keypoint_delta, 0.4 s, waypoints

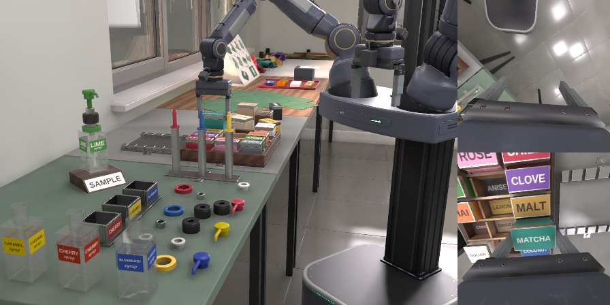R -51 388 1688, -1 100 -1, -96 0 26, 83. L 350 236 1219, 0 100 0, 57 0 -82, 110. Base. Camera 495, 0 29 96, 100 0 0

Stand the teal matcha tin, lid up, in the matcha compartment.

R501508501496500501506500498 L500500500 B500500500
